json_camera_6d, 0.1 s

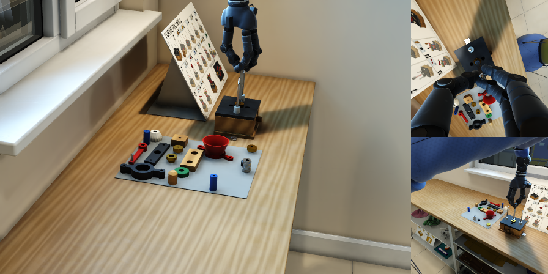R 100 -208 1913, 5 91 41, 75 24 -61, 0, tips 0 -9 176, 15 12 178, -15 4 175. Base. Camera 814, 6 -90 -42
{"arm": {"position": [0.100, -0.208, 1.913], "rotation": [0.656, -0.335, 0.676, 0.753, 0.235, -0.615], "gripper": 0.000, "thumb": [0.000, -0.009, 0.176], "index": [0.015, 0.012, 0.178], "middle": [-0.015, 0.004, 0.175]}, "base": [0.000, 0.000, 0.000]}

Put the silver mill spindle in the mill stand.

{"arm": {"position": [0.100, -0.204, 1.916], "rotation": [0.656, -0.336, 0.676, 0.753, 0.235, -0.615], "gripper": 0.000, "thumb": [0.000, 0.002, 0.171], "index": [0.015, -0.003, 0.171], "middle": [-0.015, 0.000, 0.173]}, "base": [0.000, 0.000, 0.000]}
